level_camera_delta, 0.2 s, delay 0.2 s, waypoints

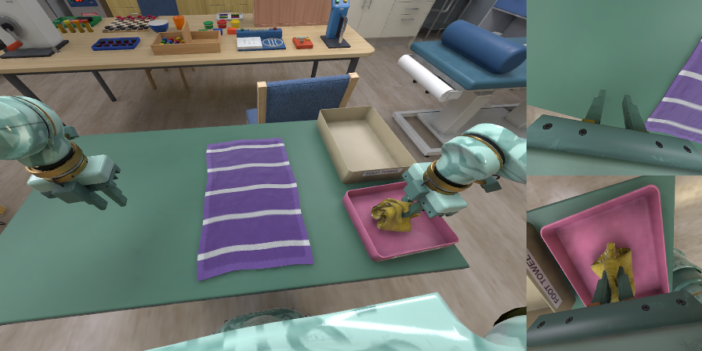R 358 442 225, -1 100 0, 10 0 -100, 12. L -336 377 210, -1 100 1, 98 0 21, 31. Base. Head -9 53. Camera 1309, 0 80 60, 100 0 0

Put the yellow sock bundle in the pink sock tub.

R502538500500499500494 L501500500500499501500 B500500500
